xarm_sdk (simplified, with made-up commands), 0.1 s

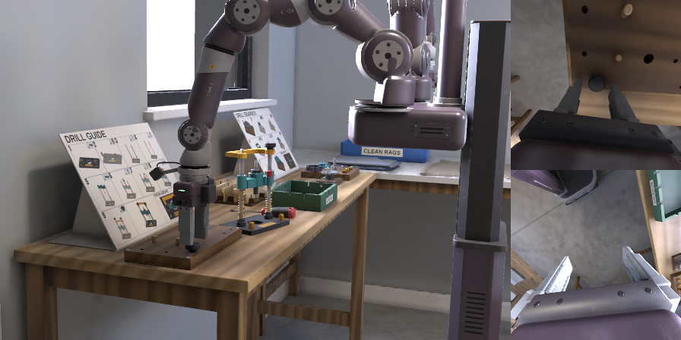R 51 -461 305, 0 0 -100, 96 -27 0, 94. L 432 307 58, 0 0 -100, -10 -99 0, 50. Base. Camera -156 1529 407, 34 -93 -15, -94 -35 2
right.set_servo_cartesian([50.6, -461.3, 304.8, 179.9, -0.1, 74.5])
right.set_gripper_position(850)
left.set_servo_cartesian([432.4, 306.5, 58.0, -179.8, -0.2, -5.9])
left.set_gripper_position(452)
base.move(0.0, 0.0, 0.0)

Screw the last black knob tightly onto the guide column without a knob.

right.set_servo_cartesian([50.8, -461.4, 305.8, 179.9, -0.1, 74.5])
left.set_servo_cartesian([434.2, 305.7, 44.8, -179.8, -0.2, -6.4])
